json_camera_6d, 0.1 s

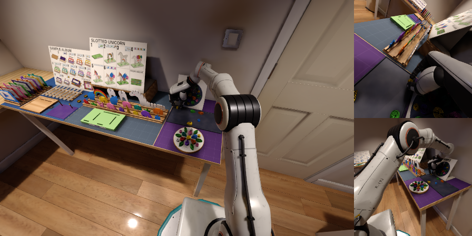R 2 -83 894, 0 69 72, -97 -18 17, 1, tips 21 50 177, 22 84 178, 9 62 97, -14 58 87, -30 57 79. Camera 611, 0 -70 -71
{"arm": {"position": [0.002, -0.083, 0.894], "rotation": [-0.246, 0.697, -0.673, -0.969, -0.179, 0.170], "gripper": 0.001, "thumb": [0.021, 0.050, 0.177], "index": [0.022, 0.084, 0.178], "middle": [0.009, 0.062, 0.097], "ring": [-0.014, 0.058, 0.087], "little": [-0.030, 0.057, 0.079]}}

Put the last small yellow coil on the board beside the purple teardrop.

{"arm": {"position": [0.002, -0.092, 0.884], "rotation": [-0.246, 0.697, -0.674, -0.969, -0.179, 0.170], "gripper": 0.000, "thumb": [0.022, 0.054, 0.176], "index": [0.023, 0.080, 0.177], "middle": [0.009, 0.062, 0.097], "ring": [-0.014, 0.059, 0.086], "little": [-0.030, 0.057, 0.078]}}
